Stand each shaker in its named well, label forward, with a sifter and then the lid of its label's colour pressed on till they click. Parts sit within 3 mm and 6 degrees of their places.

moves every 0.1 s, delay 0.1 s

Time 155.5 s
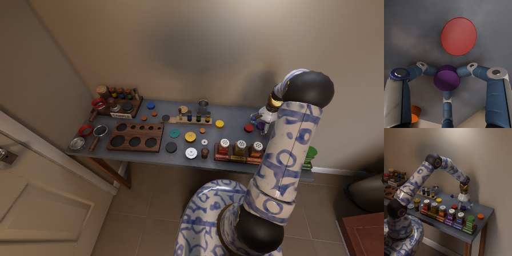C554 R593671378500600500512500599040t500470635i524512632m476512632e564559320

R499467497i492498497
R499455492
R498449480
R497448467
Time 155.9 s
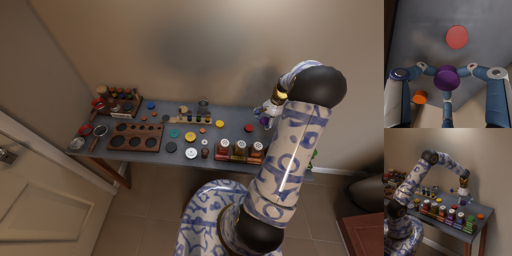C554 R593654374500600500512500599040t500470635i524512632m476512632e561549311

R495451452
R495459441
R495474437
R494488439m508498497
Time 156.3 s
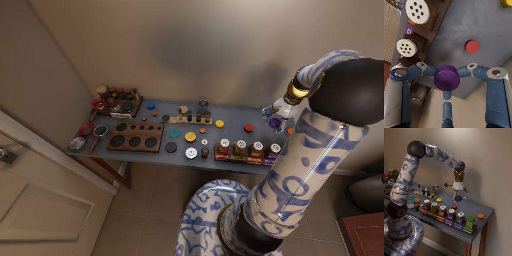C554 R591637351500600501512499599040t500470635i524512632m476512632e554534289

R495497448
R497502461
R499508477
R499513490
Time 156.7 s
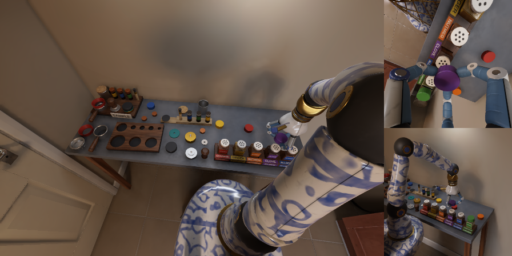C554 R589637334500600501512499599040t500470635i524512632m476512632e550530277

R499514497499500500500
R500511499
R500506500
R500502500
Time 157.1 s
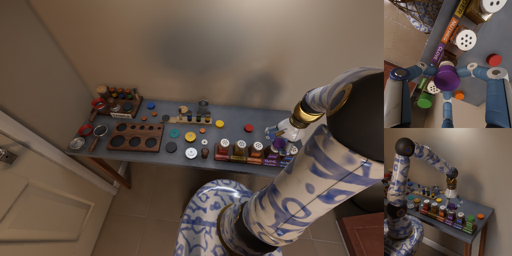C554 R589642333500600500512500599040t500470635i524512632m476512632e551531279

hold
R500500500
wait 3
R502506500498500501500
R503511501497500502500
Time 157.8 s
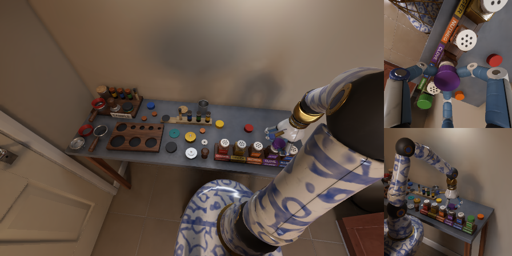C554 R589643333500600499512501599040t500470635i524512632m476512632e552531280

R502512501498500502500
R501509500
R501508500
R500509500
